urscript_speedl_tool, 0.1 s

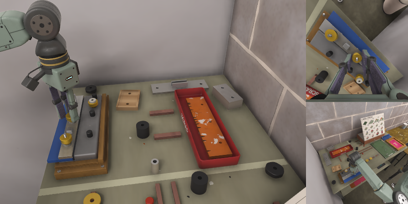R -233 405 519, 0 100 0, -78 0 63, 26. Base. Camera 484, -2 59 81, 100 3 0

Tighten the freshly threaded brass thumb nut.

speedl(in_tool([0.000, 0.000, 0.000, -0.03, -0.03, 1.13]), a=5)
rq_move(217)
set_base([0.000, 0.000, 0.00])
